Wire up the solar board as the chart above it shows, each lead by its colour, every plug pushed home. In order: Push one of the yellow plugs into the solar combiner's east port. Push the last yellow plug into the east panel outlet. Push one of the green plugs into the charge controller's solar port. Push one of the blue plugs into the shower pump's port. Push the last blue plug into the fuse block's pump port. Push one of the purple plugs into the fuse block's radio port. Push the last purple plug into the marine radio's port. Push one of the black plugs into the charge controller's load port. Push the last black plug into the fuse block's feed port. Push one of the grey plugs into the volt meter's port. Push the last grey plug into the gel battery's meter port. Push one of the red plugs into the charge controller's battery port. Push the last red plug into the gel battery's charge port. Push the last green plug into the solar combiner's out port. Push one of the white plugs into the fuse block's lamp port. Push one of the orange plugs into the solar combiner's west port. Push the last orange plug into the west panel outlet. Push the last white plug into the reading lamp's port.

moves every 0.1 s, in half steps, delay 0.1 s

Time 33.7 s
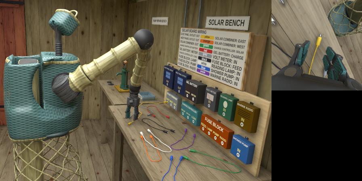C515 R501667693495599491412500548053e512520618

hold
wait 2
R499516498500498500469e500502515
R497532495500496500500e502508523
R497538497500496500500e507518522
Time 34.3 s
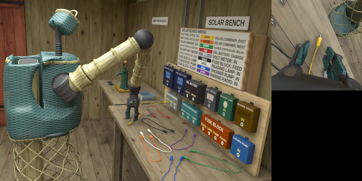C515 R501669693495599491412500547045e512520619

R498532500e508518518
R500522500e507512512
R500510500e502506507
Re499502506
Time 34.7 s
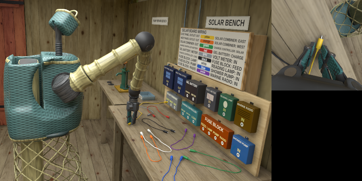C515 R501675692495599491411500546022e514524623

hold
hold
R498504500498500500490
R498504500498500500490
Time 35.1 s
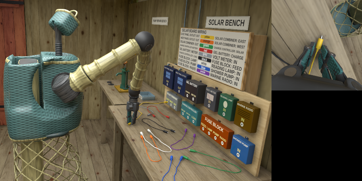C515 R501675692495600491411500546022e514523623

R500504500500500500481
R502504500500500500500
hold
hold
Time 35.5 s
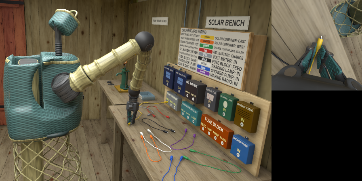C515 R500675692495599491411500546013e514524623

R500488502500498500500
R501460502500494500500
R498428508500482500500
R496406516500466500500
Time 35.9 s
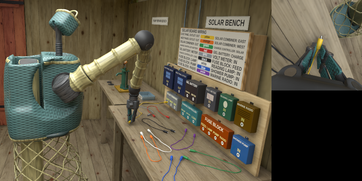C515 R501670693496599491409500542013e513522621

R495402530498456500500
R493406544498454501500
R492412558498454501500
R489418569500452500500
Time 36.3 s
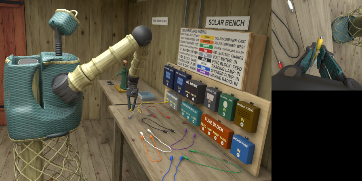C515 R499646703499599489400500506013e509515614

R488430580500454500500
R486442587500454502500
R486454597500452502500
R485464601500452500500e494512571
